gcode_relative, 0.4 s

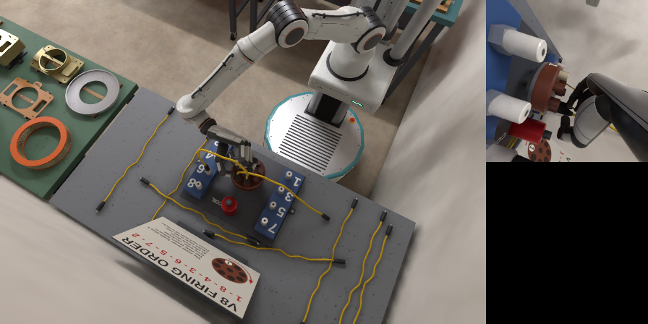R 697 -154 143, 76 55 -34, -57 82 8, 11, tips 24 44 155, 25 90 157, 9 61 103, -14 55 90, -31 55 83. Base. Camera 977 26 1129, -32 -18 -93, -48 88 -1

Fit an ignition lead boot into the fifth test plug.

G91 G1 X-9.7 Y-7.1 Z0.9 A0.0 B0.0 C0.0 S10.7
M100 (middle) 0.0 0.5 1.7
M100 (ring) 0.1 1.3 2.5
M100 (little) 0.5 -0.5 1.3
